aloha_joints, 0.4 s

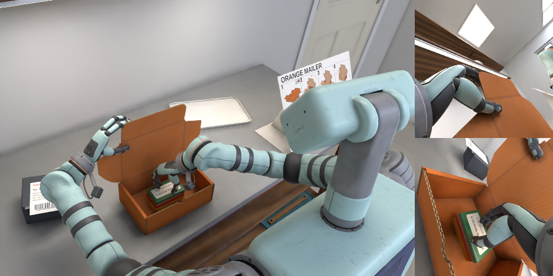R joints 55 20 -46 98 55 -96 64, 514 18 860, 2 -3 -100, 87 49 0, 34, tips 13 16 104, 18 62 105, 4 62 105. L joints 48 12 13 65 144 -91 -46, 590 100 1041, 13 -97 -20, -13 19 -97, 62, tips 16 -2 104, 17 -77 105, 4 -77 105. Torso joints 229. Base. Camera -92 443 1669, 57 -53 -63, -61 -78 10
[0.841, 0.212, 0.227, 1.126, 2.522, -1.586, -0.805, 0.77, 0.016, -0.002, 0.104, 0.017, -0.077, 0.105, 0.004, -0.077, 0.105, 0.956, 0.358, -0.808, 1.707, 0.967, -1.670, 1.116, 0.42, 0.013, 0.016, 0.104, 0.018, 0.062, 0.105, 0.004, 0.062, 0.105, 0.229, 0.000, 0.000, 0.000]

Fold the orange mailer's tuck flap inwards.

[0.873, 0.205, 0.256, 1.090, 2.585, -1.769, -1.007, 0.77, 0.010, -0.002, 0.104, 0.018, -0.077, 0.105, 0.004, -0.077, 0.105, 0.950, 0.354, -0.817, 1.687, 0.960, -1.657, 1.106, 0.45, 0.014, 0.016, 0.105, 0.018, 0.067, 0.106, 0.004, 0.062, 0.105, 0.228, 0.000, 0.000, 0.000]
